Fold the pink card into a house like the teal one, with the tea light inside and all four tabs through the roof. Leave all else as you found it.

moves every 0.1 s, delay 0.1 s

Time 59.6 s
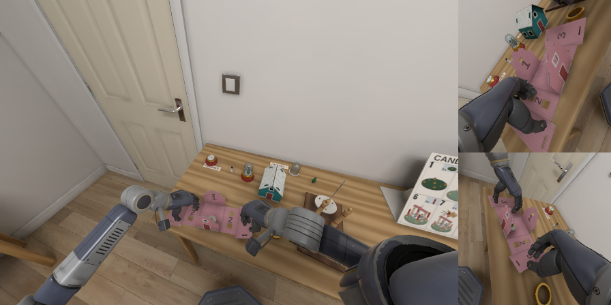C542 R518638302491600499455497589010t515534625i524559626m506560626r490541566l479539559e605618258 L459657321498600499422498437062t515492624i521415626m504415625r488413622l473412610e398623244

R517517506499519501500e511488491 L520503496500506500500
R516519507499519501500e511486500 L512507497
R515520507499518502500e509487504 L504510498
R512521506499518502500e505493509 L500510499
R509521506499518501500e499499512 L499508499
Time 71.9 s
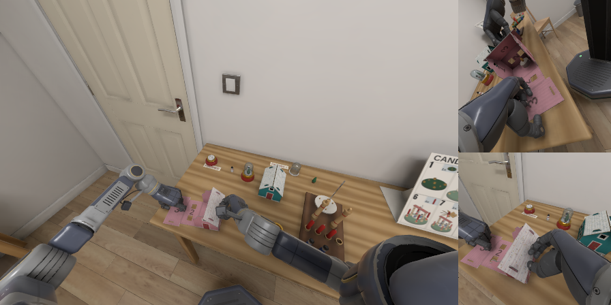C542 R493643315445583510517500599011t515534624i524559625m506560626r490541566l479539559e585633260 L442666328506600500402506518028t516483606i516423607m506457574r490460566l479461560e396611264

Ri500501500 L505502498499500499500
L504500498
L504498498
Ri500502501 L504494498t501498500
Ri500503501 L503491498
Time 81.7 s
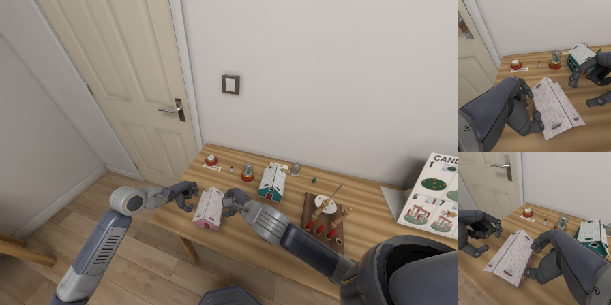C542 R498635318447585507513499599042t515519624i524576625m506575626r490541566l479539559e585632262 L467638324553585491484500401021t517478607i517427607m506457573r490460565l479460557e406630238

R515470515499491490500 L472465492502500510500l500500502e471475510
R515468516500490489500 L472465491501500510500
R515467517500490489500 L472465491501501510500
R514469515500491491500 L474467491501501510500
R508481508500494495500 L485480494501500507500
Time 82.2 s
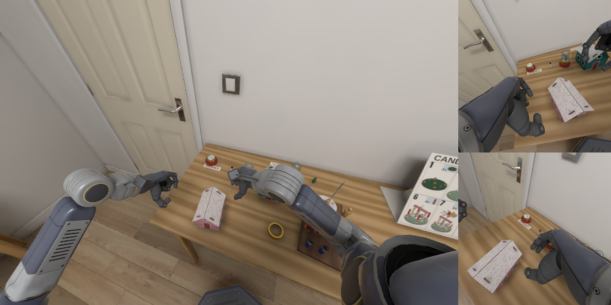C543 R507619326465594499495499600042t515518624i523575626m506575626r490541566l479539559e586621285 L451619319536593494484500401025t516481607i516425608m506456574r490460566l479460559e392617243

R503494502 L496494497
hold
hold
hold
hold
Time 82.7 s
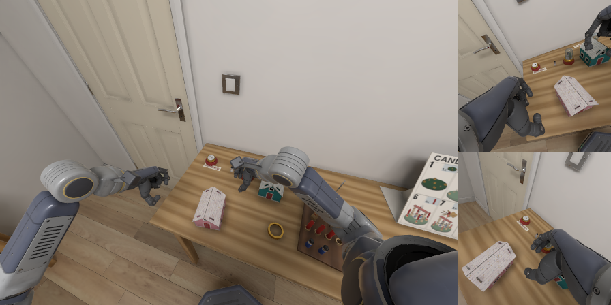C542 R510614329469595497490500599042t515518624i523575626m506576626r490541566l479539559e587616291 L447614318530595495484500401025t516481607i516425608m506456574r490460566l479460559e389612244

hold
hold
hold
hold
hold
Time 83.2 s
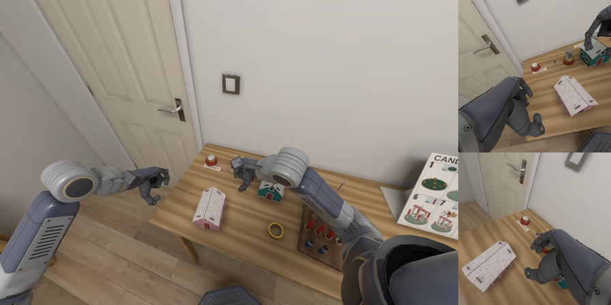C542 R510614329469595497490500599042t515518624i523575626m506576626r490541566l479539559e587616290 L447614318530595495484500401025t516481607i516425608m506456574r490460566l479460559e389612244

done
